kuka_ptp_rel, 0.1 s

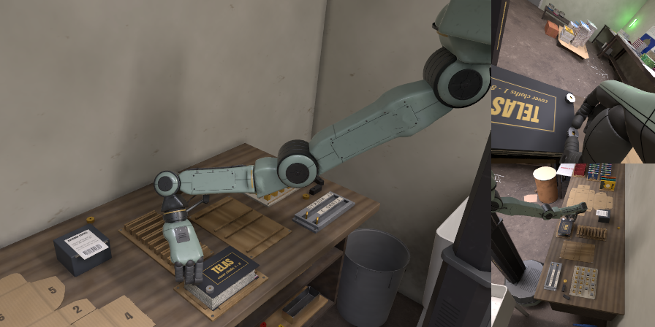R joints -50 47 34 33 -98 -117, 378 512 49, 0 0 -100, -97 23 0, 6, tips 22 37 128, 24 71 130, 8 53 88, -13 48 78. Torso joints 756. Base. Camera -426 928 899, 71 -52 -48, -57 -82 3

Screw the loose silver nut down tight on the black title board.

PTP_REL {A1 0.20, A2 -0.82, A3 1.57, A4 0.37, A5 0.09, A6 1.51}
GRIP(0.0)
SET_middle({middle_x 0.0, middle_y 0.1, middle_z -1.4})
SET_ring({ring_x 0.0, ring_y 0.0, ring_z -1.4})
